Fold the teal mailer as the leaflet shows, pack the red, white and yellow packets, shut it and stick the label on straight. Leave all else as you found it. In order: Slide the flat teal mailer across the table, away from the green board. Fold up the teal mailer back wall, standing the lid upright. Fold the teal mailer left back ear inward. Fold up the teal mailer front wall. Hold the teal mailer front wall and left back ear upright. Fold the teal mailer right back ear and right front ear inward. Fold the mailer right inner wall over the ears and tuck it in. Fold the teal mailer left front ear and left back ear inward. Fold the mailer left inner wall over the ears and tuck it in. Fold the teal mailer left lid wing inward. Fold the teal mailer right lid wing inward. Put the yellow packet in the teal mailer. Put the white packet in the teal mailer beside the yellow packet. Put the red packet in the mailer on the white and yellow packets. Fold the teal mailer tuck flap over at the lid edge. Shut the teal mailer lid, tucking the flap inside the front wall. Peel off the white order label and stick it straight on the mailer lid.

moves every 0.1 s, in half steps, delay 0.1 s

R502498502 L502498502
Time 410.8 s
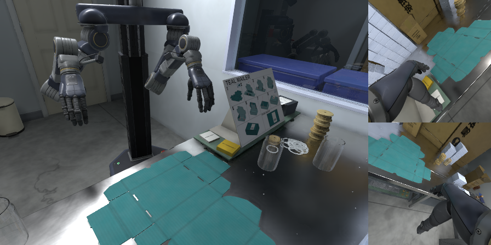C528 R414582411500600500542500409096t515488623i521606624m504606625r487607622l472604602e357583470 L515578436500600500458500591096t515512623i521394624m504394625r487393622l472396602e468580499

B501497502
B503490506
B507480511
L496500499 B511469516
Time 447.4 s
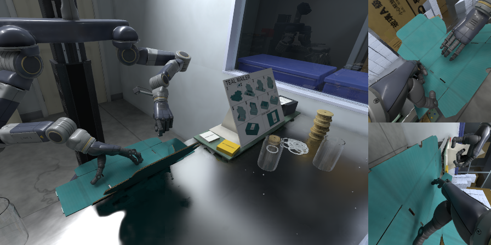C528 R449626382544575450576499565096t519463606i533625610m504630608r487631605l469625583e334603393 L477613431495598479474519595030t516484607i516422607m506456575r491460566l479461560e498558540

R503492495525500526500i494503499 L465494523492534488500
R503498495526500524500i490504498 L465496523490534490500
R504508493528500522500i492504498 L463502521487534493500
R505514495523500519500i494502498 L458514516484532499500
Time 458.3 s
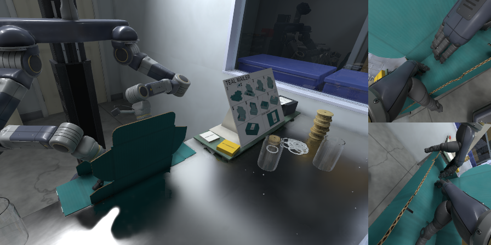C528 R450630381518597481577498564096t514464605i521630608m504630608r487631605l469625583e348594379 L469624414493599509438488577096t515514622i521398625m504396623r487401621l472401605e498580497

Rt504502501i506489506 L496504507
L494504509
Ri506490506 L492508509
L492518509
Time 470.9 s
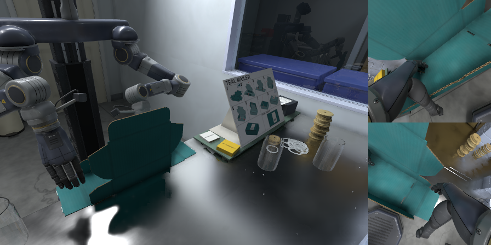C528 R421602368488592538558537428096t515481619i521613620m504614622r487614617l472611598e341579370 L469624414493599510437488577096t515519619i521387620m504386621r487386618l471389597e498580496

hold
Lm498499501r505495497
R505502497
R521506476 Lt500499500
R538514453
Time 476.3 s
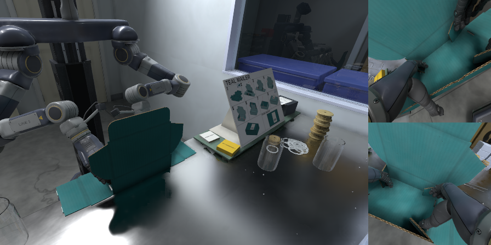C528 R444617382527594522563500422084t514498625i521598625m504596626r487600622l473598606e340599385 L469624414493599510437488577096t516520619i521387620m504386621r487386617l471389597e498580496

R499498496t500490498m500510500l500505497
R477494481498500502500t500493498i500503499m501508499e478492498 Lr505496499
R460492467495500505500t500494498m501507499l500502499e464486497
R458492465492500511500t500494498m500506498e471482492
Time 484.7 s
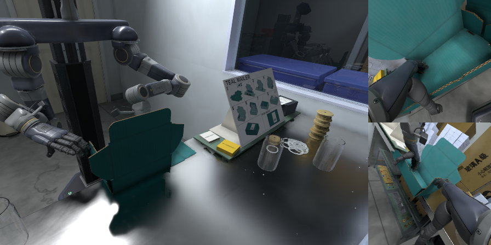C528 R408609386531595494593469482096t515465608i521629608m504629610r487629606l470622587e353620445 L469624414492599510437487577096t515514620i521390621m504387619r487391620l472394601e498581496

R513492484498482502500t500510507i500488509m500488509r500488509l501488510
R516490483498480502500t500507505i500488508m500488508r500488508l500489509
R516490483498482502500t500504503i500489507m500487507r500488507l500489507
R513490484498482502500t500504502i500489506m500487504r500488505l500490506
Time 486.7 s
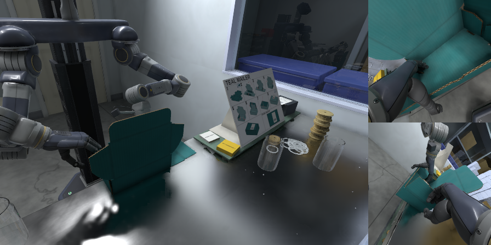C528 R432601369527596501575478563014t517536621i520562623m504568624r488576622l473577609e359605390 L469624414492599510437487577096t515514620i521390621m504387619r487392621l472394601e498581496

R532510513505490495500m500510502
R527514516507496493500m500507501
R527518518509498494500
R527520520511498496500
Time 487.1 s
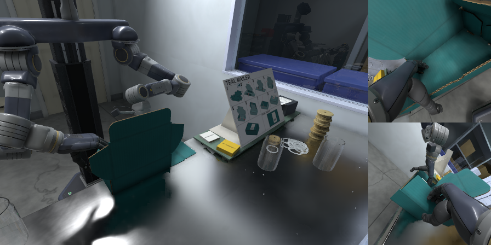C528 R439603372531595507569472566041t515518625i521573625m504576625r488576622l472577609e362604390 L469624414492599510437487577096t515514620i521390621m504387619r487391621l472394601e498580496

R525526519504500501500i500503501
R522536521495502505500i500505501
R517540516485504511500m500498500
R510538510478504516500i500505500m500497500
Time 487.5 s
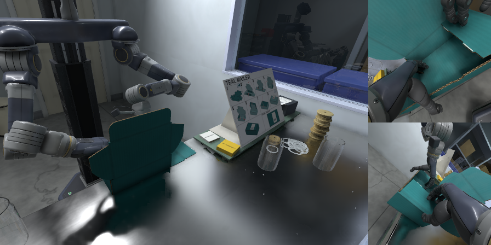C528 R444610376529595507570473566044t515518625i521574626m504579626r488576622l472577609e363606393 L469624414492599510437487577096t515514620i521390621m504387619r487391621l472394601e498580496

R505524505483504513500m500497500
Rt501502500i501501500
hold
Ri501499500
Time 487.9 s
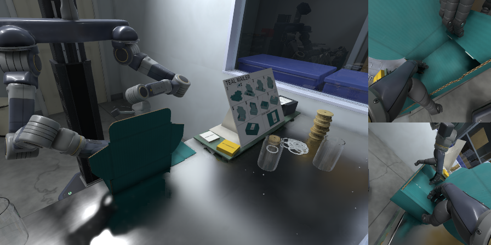C528 R445614377523597498573485567045t515517625i521578626m504576626r488576622l472577609e364607394 L469624414492599510437487577096t515514620i521390621m504387619r487392621l472394601e498580496

R500502500498500500500i500498500
R500506502493500503500t501503499
R499512504486502507500i500497499
R499514504482504509500i500497499
R499516506480504508500i500497500
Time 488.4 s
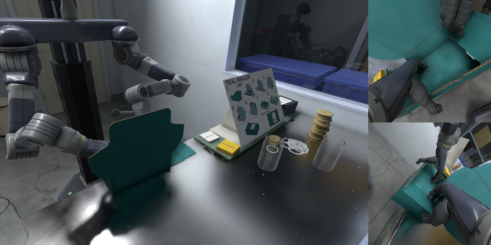C528 R444615377520598492574490567043t515518624i521577625m504576626r488576622l472577609e363607395 L469624414492599510437487577096t515514620i521390621m504387619r487392621l472394601e498580496

R501522504476506509500t500501500i500499500m500499499
R504528503469508510500t500504500i500499500m500498499r500495500l500495500
R504528501467508512500t500507500i500498500m500497500
R504524501469508510500m500498500
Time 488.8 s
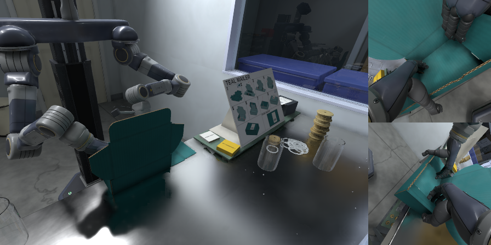C528 R444619377513595473577507563041t515519624i521576625m504575625r488574622l472576609e363609398 L469624414492599510437487577096t515514620i521390621m504387619r487392621l472394601e498580496

R502516500480506506500i500497500m500498500r500498500l500498500
Rt501504499m500498500r500498500l500498500
Rt501503499i500499500m500499500
Rt501502500
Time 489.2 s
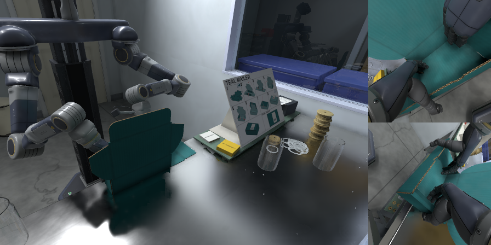C528 R444622376507591458579521558037t515521624i521574625m504572625r488570622l473572609e362610400 L469624414492599510437487577096t515514620i521390621m504387619r487391621l472394601e498580496

R502502498500500500500
R498502498496500497500t501512498i500495499m500498499
R495504495493500493500t501515497i500494499m500497499
R493504493492500488500t501516496i500492499m500496499r500498500l500498500
R493502494493498486500t501514497i500491499m500496500
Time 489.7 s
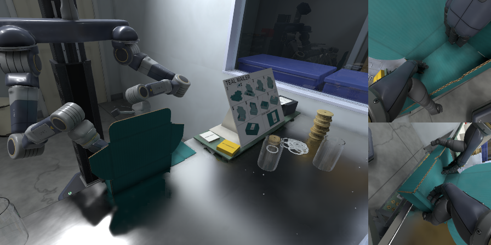C528 R444622376510589456579520557032t515525624i521573625m504570624r488569622l473571609e361612402 L469624414492599510437487577096t515514620i521390621m504387619r487391621l472394601e498580496

R495502495493494482500t501513497i499491499m500496500r500498500l500497500
R495502493496492479500t501513497i499491498r500498500
R495502493498492481500t501514497i499489498m500495499r500497500l500497500
R495502493499492485500t501514496i500487497m500494498
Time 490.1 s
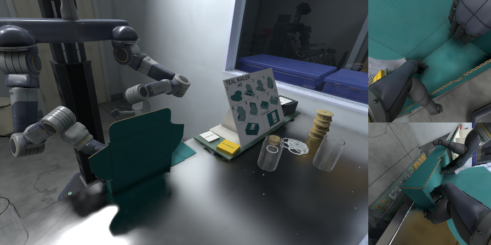C528 R443622375523585452579512560023t515531623i521570625m504567625r488566622l473568609e356615409 L469624414492599510437487577096t515514620i521390621m504387619r487391620l472394601e498580496

R497502493498492487500t502515496i500486497m500494498r500498500l500498500
R497502493498494487500t502516495i500485496m500494498r500498500l500498500
R497502493498494487500t501517495m500493498
R499504494498496487500t501518494i499483495m500493498r500498500l500498500
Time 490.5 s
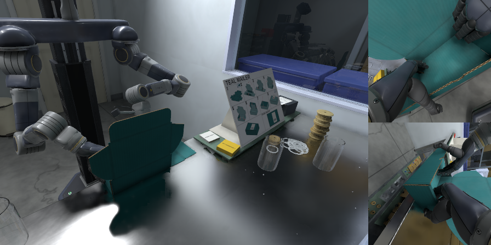C528 R442622374534581453577505564019t516533623i521569625m504565624r488563622l473565609e354617415 L469624414492599510437487577096t515514620i521390621m504387619r487391620l472394601e498580496

R500504492498496487500t501518494i499482495m500492498
R497502493498494489500t502519493i499482494m501491497
R499502494496496491500t502520492i499482494r500499500l500499500
R501504496493498493500t502520492i499483494m501491496r500498500l500498500
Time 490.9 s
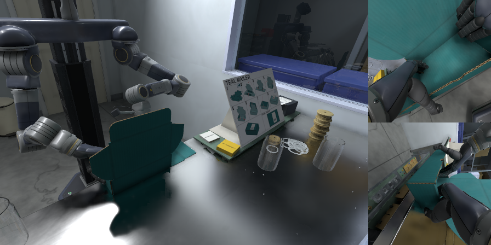C528 R442622374543578454574499567014t516536622i521566625m504563625r488562622l473564609e352618419 L469624414492599510437487577096t515514620i521390621m504387619r487391620l472394601e498580496

hold
R502500500t502518493m500492497
R504500503500500498500i500490497r500499500l500499500
Rt502518494r500498500l500499500
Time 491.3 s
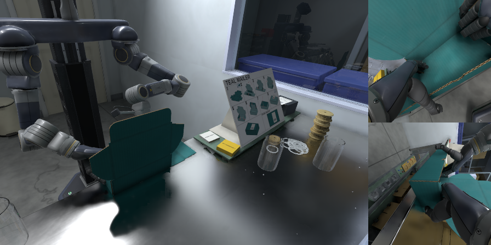C528 R441622373545575451574499567004t516540621i521559623m505559623r488560622l473562609e352619422 L469624414492599510437487577096t515514620i521390621m503387619r487391620l472394601e498580496

Rt502519493i499489497m500493498l500498500
Ri499488496m500492497r500497500l500498500
Rt502520491m500491496r500495498l500498500
Rr500495498
Rr501495498
hold
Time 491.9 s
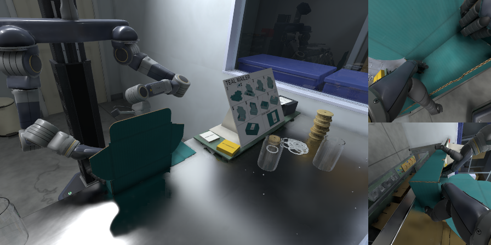C528 R441622373546574451574498567004t516539622i521558624m504558624r488558622l473559609e352619422 L469624414492599510437487577096t515514620i521390621m503387619r487391620l472394601e498580496

hold
R504504501493502496500t502519492
R504508501485504495500t501516494i499490497m500493497r500496498
R504508501483504492500t501514495i499491497
R502510500484504490500t501513495i500492497m501494497r500497499
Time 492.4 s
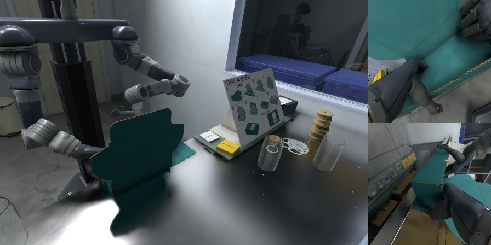C528 R441622373547569445575502566004t515539622i520558624m504558624r488557622l473559609e352620426 L469624414492599510437487577096t515514620i521390621m504386619r487391620l472394601e498580496

R502510498486504491500i500493497
R502510498489502492500t501513495i500494497
R502512498489500492500t501513496i500495498m500495497
R502514498489498494500
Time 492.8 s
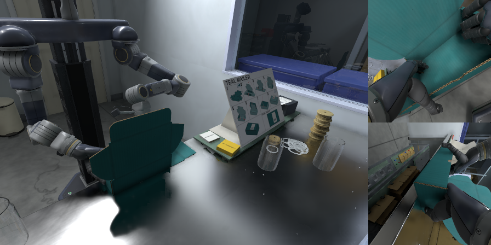C528 R442622373549562439577502564005t515538623i521557624m505557624r487557622l473559609e351620435 L469624414492599510437487577096t516514620i521390621m504386619r487391620l472394601e498580496

R502516498493498494500t502515494m499498499
hold
R503516496493498494500
hold
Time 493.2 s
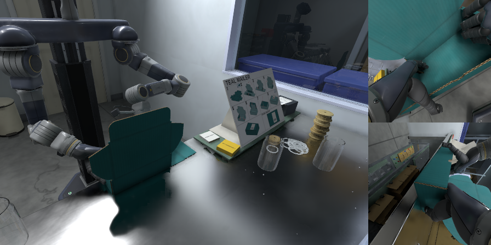C528 R441622373549561438577502564005t515538622i521558624m504558624r487557622l473559609e351620436 L469624414493599510437488577096t516514620i521390621m504386619r487391620l472394601e498581496

hold
R502512498t501510497i499496499r500498499
R502508498495496495500t500503499i500499500m500499500r500499500
R501498496500496500500t500499500i500501500m500501500r500501500l500501500
R498484498507496506500t500498500i500502500m500502500r500502500l500503500
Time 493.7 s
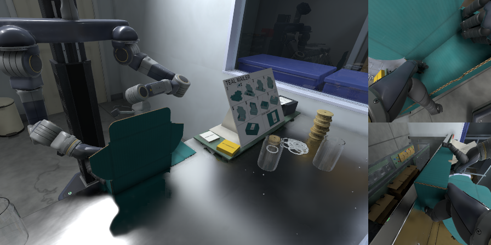C528 R441622373549561438577503564006t515538623i521559624m504558624r487558622l473559609e351620436 L469624414493599510437488577096t515514620i521390621m504386619r487391620l472394601e498581496

R495454503514498509500t500497500i500503500m500503500r500504500l500504500
R492430509522502513500t500496500i500504500m500504500r500504500l500505500e501484404
R495432513526506513500t500486501i500513500m500513500r500515500l501511501e506478399
R501446515530512512500t500478502i500521501m500520501r500520500l497522500e514474411
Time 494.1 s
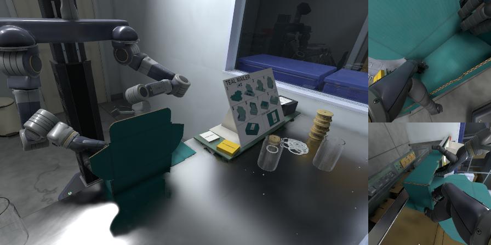C528 R440614374544572446576502565013t515534623i521562624m504562624r487562622l473563609e352619420 L469624414492599510437487577096t515514620i521390621m504386619r487392621l472394601e498580496

R511462517532516513500t500472501i500527501m500525501r500525500l499523500
R517472518530516514500t500479500i500518500r500518500l500517498
R521482517527518516500i500509500m500511500r500511499
R525490517527522518500t500495500l501505498
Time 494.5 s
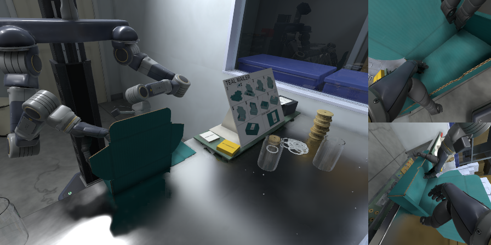C528 R441605379530587461583496556068t515506624i521590625m504588626r487588622l472590609e357613403 L469624414492599510437487577096t515514620i521390621m504386619r487392621l472394601e498581496

R527494518527522518500
R529498516525520515500l499505498
R529520518521516515500
R529548518518512512500
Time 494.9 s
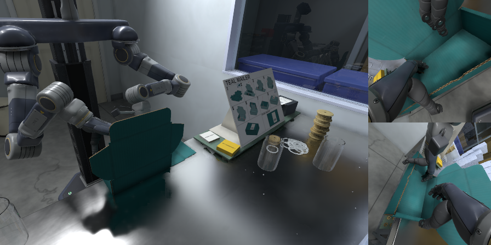C528 R447603383513596476591498541076t515501624i521592626m504592626r487593621l473593608e365607395 L469624414492599510437487577096t515514620i521390621m504386619r487392621l472394601e498581496

R521576515513506507500
R513592509
R504576503502500498500
R500548500
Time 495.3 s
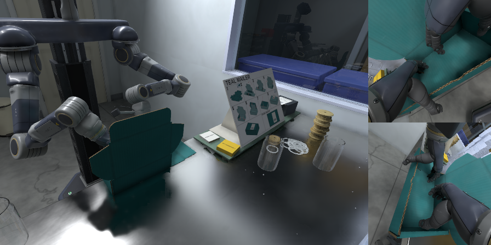C528 R451619387505599485593500536076t515501624i521592626m504592626r487593621l473591609e365610400 L469624414492599510437487577096t515514620i521390621m504386619r487392621l472394601e498581496

R498534498
R498530498
R498528498
Lr501495497l499496497
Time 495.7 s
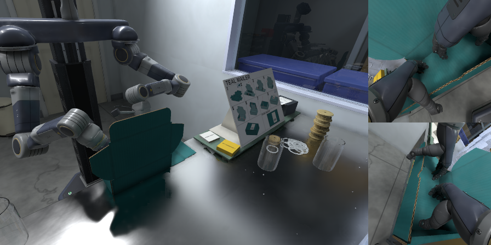C528 R451625387507599486593498536076t515501624i521592625m504592626r487593621l473591609e363613404 L469624414492599510437487577096t515514620i521390621m504386619r487392621l472394601e498580496

Lt500498501i500501501r501494497l499495496
Lt500497501i500502501m500504502
Lt499500500i500501500m500503502r501503502l500503502
L500518502t500501500m500503503l501505504
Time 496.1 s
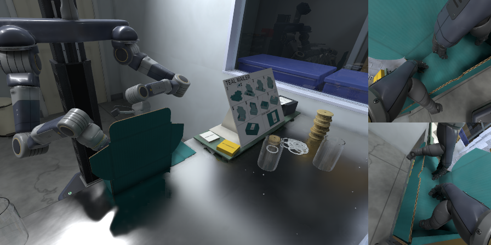C528 R451625387507599486593498536076t514501624i521592625m504592626r487593621l473591609e363613404 L469624414492599510437487577096t515513621i521390621m504385619r487388619l471390598e498581496

L500498502t500501500i500501501
L500472502r500495497l500496497
L504440503t500506498i500496499m500501501r500495497e513468488
R496528497 L511420506502500502500r500494497l500496497e518460493
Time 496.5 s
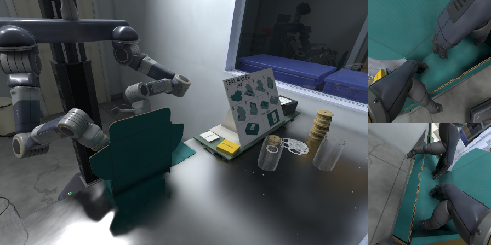C528 R451625387507599486593498536077t515500624i521592625m504592626r487593621l473591609e363613404 L469622415490599513438484577096t515513621i521391622m504387622r487391620l472393601e498579495

R496528497499500504500t501502501 L521440508495500497500r501496498e513472509
Ri500502500 L515476505r501498499
Lr501500500l499497498
hold
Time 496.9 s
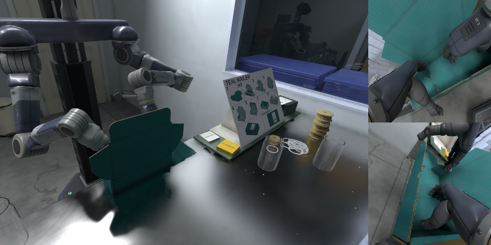C528 R451625387507599486593499536076t515501625i521592625m504592626r487593621l473591609e363613404 L472609416491599510438486577096t515519619i521387620m504386622r488385617l472391599e501574496

R500502498500500500500 L500500498r500501500
hold
Rt500501500
Ri500499500
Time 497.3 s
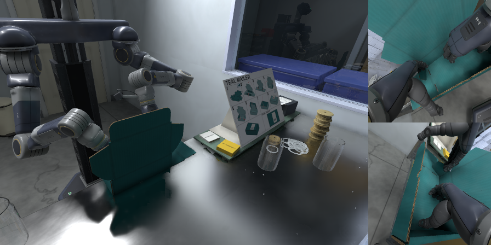C528 R452625386507599486593499536077t516501625i521593625m504592626r487593621l473591609e363613404 L472610416491599511438486577096t515519619i521387620m504386622r488386617l472389597e501574496

hold
R496506501t499502500i500498500m500499500 L504498503496500497500
R492516500t500509501i500495501m500497500 L520486510491500492500
R489526502500500502500t500514501i500492501m501496500 L541478521486498487500
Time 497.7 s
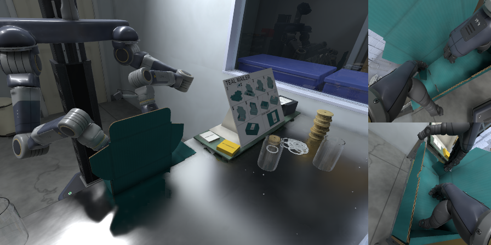C528 R452625387507599485593499536076t515501625i521593625m504592626r487593621l473591609e363613404 L473609416492599510438487577096t515519619i521387620m504386622r488386617l472389597e501574497

Rt501511500i500493500 L555488530486498489500
Rt502507500i501493500m500500499 L558506534489500492500e498508581
R496526499t502505500i502494501m500501500 L549526530e491512572
R496526499t502504500i502495501m500502500 L532542523e487518554
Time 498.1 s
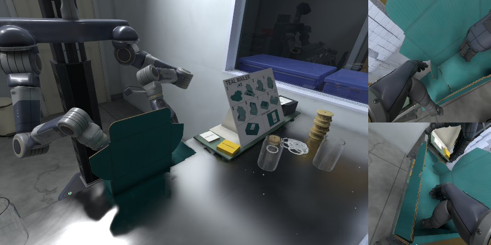C528 R451625387507599484593499536072t513504625i519594625m504589625r487593621l473591609e362613405 L484607422500600500436500577096t515519619i521387620m504386622r488386617l472389597e502574511

Rt502502500i502496501 L516554513e483524533
Rt502501501m500501500 L505552503e486524520
R496526499502498502500i501497501m500501500 L502530498
Rt502500500 L500508498
